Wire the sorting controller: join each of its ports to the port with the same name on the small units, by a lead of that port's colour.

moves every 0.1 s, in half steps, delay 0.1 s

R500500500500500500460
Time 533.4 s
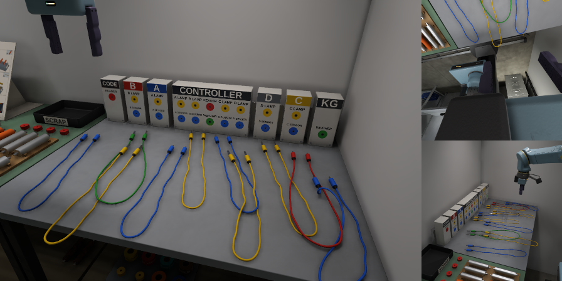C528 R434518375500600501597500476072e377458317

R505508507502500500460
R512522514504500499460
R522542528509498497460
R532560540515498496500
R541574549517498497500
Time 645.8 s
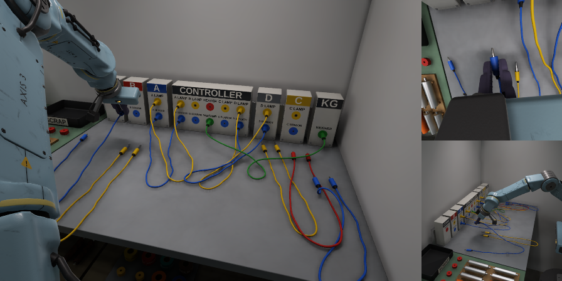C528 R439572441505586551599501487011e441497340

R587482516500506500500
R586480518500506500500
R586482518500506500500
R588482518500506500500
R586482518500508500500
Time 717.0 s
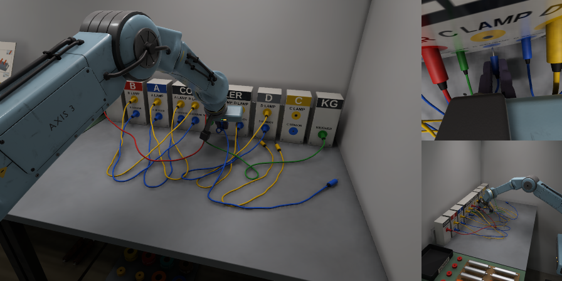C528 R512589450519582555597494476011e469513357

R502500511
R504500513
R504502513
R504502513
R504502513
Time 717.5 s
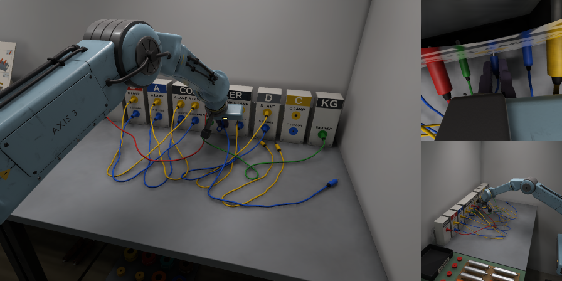C528 R513588453519582554597494476011e469516358

R505502517
R505502517
R505502517
R506502523502498498500
R502502502500500500500
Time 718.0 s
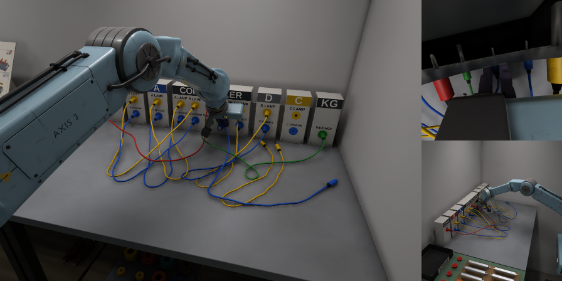C528 R513588454518583553597494476012e469519359

R500502498502500498500
hold
hold
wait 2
R500500498500498500510
R500500498502498500509
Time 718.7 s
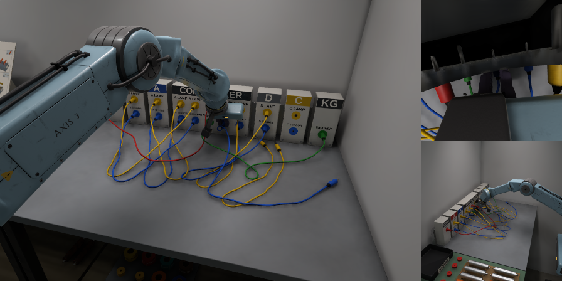C528 R513589455519582554597494476011e469518359

hold
hold
R500498498
R496486489
R491468478
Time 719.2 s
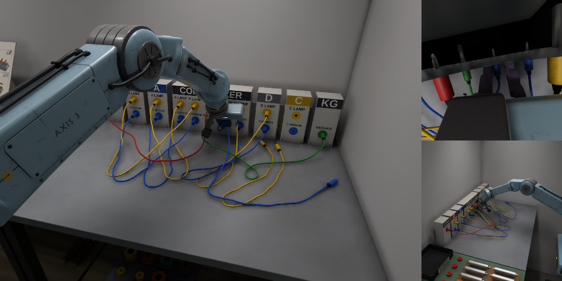C528 R513588454518582555597494477021e469517359

R487442466
R483428455
R484426451
R489438454
R504460460498504502500
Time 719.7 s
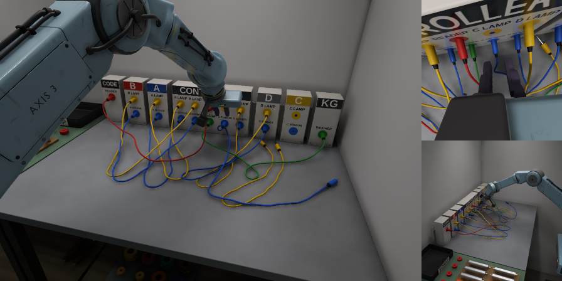C528 R510574445519581555597494476021e466500350

R520484463498510502509
R543504458500516502500
R561512447499520504500
R575518437499522504500
R577520435499524504500
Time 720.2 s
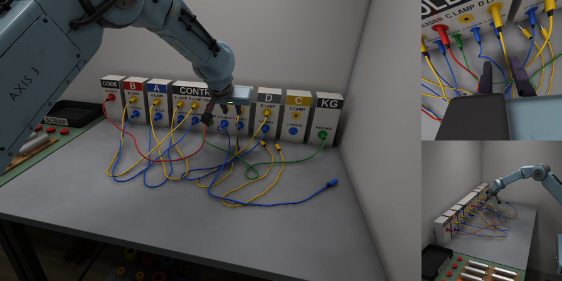C528 R518569432523582552594495466030e468492343

R580520434499524504500
R580520434499524504500
R580520432499524504500
R580520432499524504500
R580522432497524504500
